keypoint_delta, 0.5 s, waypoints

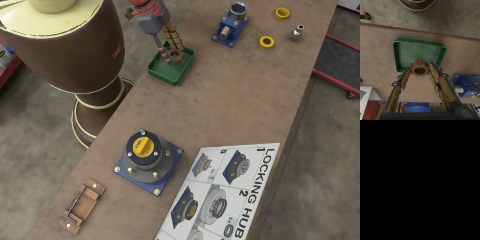R -17 655 541, 38 92 -13, 31 0 95, 55. Camera 726, 1 91 40, 100 -1 0

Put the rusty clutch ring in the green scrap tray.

R498532497504500508499500491
